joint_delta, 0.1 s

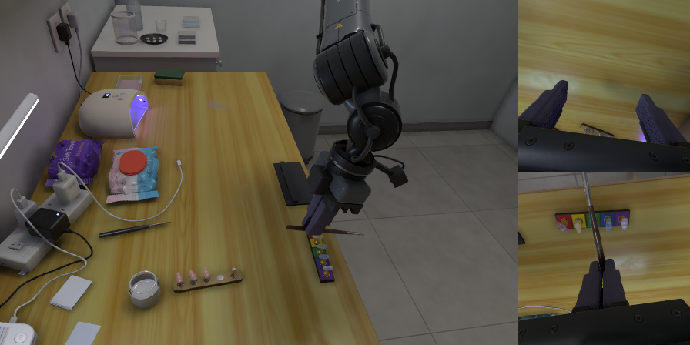R joints 54 48 -96 122 -62 -51 147, 326 -178 101, 26 2 -97, -10 100 0, 7. L joints -1 3 -14 107 3 -98 12, 434 168 116, 12 0 -99, 0 100 0, 94. Torso joints 498. Base. Camera 512 207 540, -16 -76 -63, -99 16 7

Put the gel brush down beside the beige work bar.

R523534496482560578280501 L500500501500500500500500 B500500500
